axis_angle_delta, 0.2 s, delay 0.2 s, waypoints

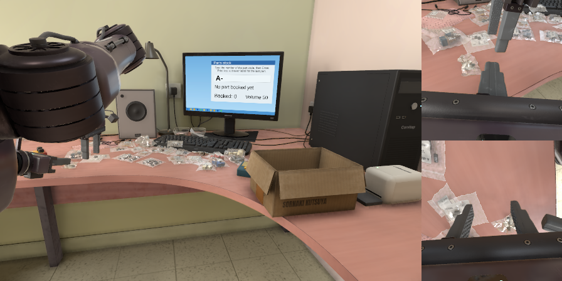R 615 -36 48, 3 12 -99, -98 20 -1, 56. L 531 13 46, 86 -42 -30, -44 -90 -2, 0. Camera -236 -384 321, 96 -10 -26, -10 -99 1

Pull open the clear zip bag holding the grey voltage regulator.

right position: 0.1 3.2 -0.5; rotation: -0.97 0.19 0.14 7.3
left position: -0.1 0.2 -0.4; rotation: -0.20 -0.41 0.89 7.3
